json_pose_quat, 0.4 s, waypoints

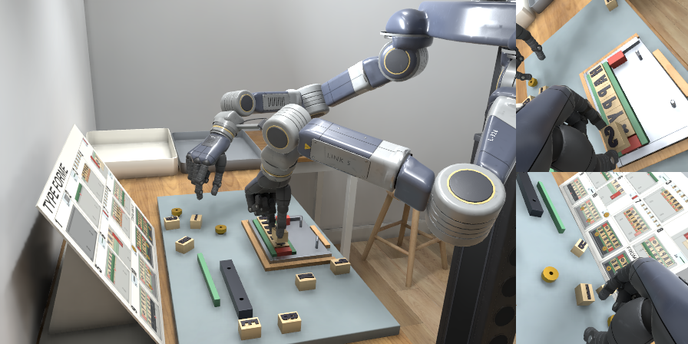R 597 -158 86, 12 10 -99, 73 67 16, 24, tips 15 20 124, 15 74 125, 7 43 74, -10 40 66, -21 39 60. L 493 60 88, -1 21 -98, -7 98 21, 15, tips 15 -27 124, 15 -69 125, 6 -45 63, -10 -42 56, -22 -41 51. Base. Camera 756 858 518, -25 -90 -35, -97 26 3
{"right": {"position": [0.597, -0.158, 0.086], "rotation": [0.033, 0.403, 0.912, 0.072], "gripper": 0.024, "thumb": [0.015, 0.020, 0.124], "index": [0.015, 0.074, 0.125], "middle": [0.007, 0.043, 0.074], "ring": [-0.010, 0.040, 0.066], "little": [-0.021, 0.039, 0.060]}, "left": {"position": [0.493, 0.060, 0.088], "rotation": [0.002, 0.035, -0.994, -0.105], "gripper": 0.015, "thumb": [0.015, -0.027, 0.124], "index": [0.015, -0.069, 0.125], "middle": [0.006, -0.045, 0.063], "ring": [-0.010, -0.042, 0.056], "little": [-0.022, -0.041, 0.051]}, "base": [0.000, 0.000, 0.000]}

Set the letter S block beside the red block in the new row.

{"right": {"position": [0.624, -0.172, 0.087], "rotation": [0.025, 0.345, 0.936, 0.065], "little": [-0.021, 0.039, 0.059]}, "left": {"position": [0.467, 0.014, 0.087], "rotation": [-0.038, -0.283, -0.951, -0.122], "gripper": 0.000, "thumb": [0.016, -0.039, 0.122], "index": [0.017, -0.057, 0.122], "little": [-0.021, -0.041, 0.051]}}
